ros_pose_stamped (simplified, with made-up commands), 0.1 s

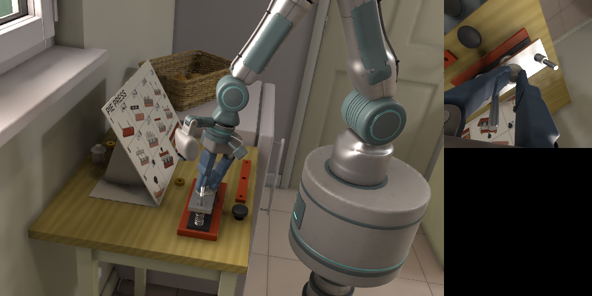R 433 166 108, 17 14 -98, 74 64 21, 14. Base. Camera 348 1070 710, 5 -88 -47, -99 -11 11
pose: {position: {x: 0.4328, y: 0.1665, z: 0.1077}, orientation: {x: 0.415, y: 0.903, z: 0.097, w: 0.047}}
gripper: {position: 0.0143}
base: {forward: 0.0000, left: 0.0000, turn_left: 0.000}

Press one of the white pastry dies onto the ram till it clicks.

pose: {position: {x: 0.4331, y: 0.1665, z: 0.0959}, orientation: {x: 0.415, y: 0.903, z: 0.096, w: 0.047}}
gripper: {position: 0.0079}
base: {forward: 0.0001, left: 0.0000, turn_left: 0.000}
